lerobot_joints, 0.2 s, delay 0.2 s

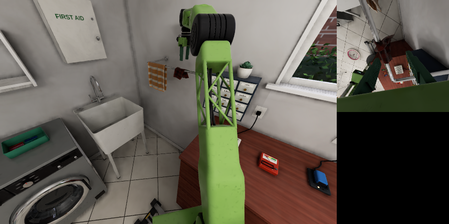R joints 7 33 51 0 96 -46, 923 -101 520, 0 0 -100, 63 -77 0, 66. Torso joints 636. Base. Head -10 35. Camera 27 179 675, 81 -14 -57, -17 -98 0
{"j1.pos": 6.7, "j2.pos": 33.1, "j3.pos": 51.1, "j4.pos": 0.1, "j5.pos": 95.9, "j6.pos": -46.0, "grip.pos": 63, "t1.pos": 636.2, "forward.pos": 0.0, "left.pos": 0.0, "turn_left.pos": 0.0, "pan.pos": -10.1, "tilt.pos": 34.6}

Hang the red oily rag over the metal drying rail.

{"j1.pos": 2.7, "j2.pos": 27.3, "j3.pos": 57.5, "j4.pos": 0.0, "j5.pos": 95.2, "j6.pos": -42.0, "grip.pos": 94, "t1.pos": 636.2, "forward.pos": 0.0, "left.pos": -0.1, "turn_left.pos": 0.0, "pan.pos": -10.2, "tilt.pos": 34.6}
